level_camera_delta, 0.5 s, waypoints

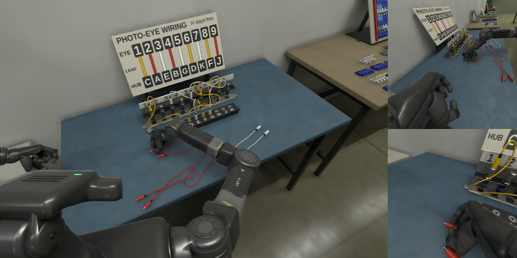R -237 784 582, -34 88 -33, -48 14 87, 2, tips 18 34 107, 19 57 108, 7 44 64, -10 41 57, -22 41 51. L -560 622 402, 43 88 -18, -39 0 -92, 8, tips 17 -30 106, 18 -64 108, 6 -43 74, -10 -40 66, -21 -40 59. Base. Camera 785, -4 74 67, 100 6 0

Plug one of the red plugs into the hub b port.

R496501501499498500498t502518489i503483489m500501499r500501499l500501500 L500500501500500500501t499501501i500499500m500500500r500499499l500500500 B500500500
